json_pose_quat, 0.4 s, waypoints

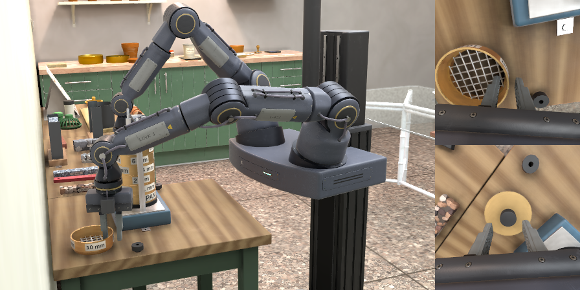R 482 -282 80, 0 0 -100, -55 83 0, 48. L 651 42 29, 0 0 -100, -89 45 0, 24. Base. Camera 1042 1254 589, -49 -84 -25, -86 51 -2
{"right": {"position": [0.482, -0.282, 0.080], "rotation": [0.002, 0.289, -0.957, -0.001], "gripper": 0.048}, "left": {"position": [0.651, 0.042, 0.029], "rotation": [0.000, -0.524, 0.852, 0.001], "gripper": 0.024}, "base": [0.000, 0.000, 0.000]}

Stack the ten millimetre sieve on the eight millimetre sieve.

{"left": {"gripper": 0.000}}
